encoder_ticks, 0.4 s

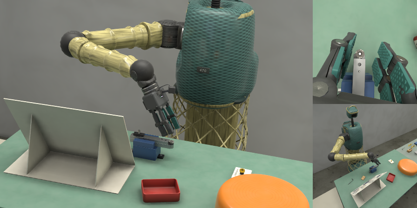R joints 93 38 91 101 103 61 -20, 775 21 131, 9 53 -84, 98 -17 0, 40. Torso joints 619. Camera 2304 464 902, -87 -29 -39, -33 94 4
3103,2479,3081,3193,3224,2741,1823,40,619

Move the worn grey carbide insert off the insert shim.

3107,2460,3069,3197,3197,2721,1878,40,618
